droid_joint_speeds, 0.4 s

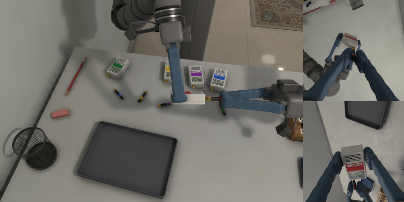R joints 16 10 -13 129 144 119 73, 560 -189 186, 71 5 -70, -70 11 -70, 44. L joints 73 17 -109 53 -143 -75 -133, 592 -82 189, -14 -99 -1, 84 -12 52, 7. Camera 914 -290 680, -57 6 -82, 12 99 -1

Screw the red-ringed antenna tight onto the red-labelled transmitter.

[0.00, 0.00, 0.00, 0.00, 0.00, 0.00, 0.00, 0.74, -0.10, 0.01, 0.22, -0.04, -0.24, -0.02, -1.14, 1.00]
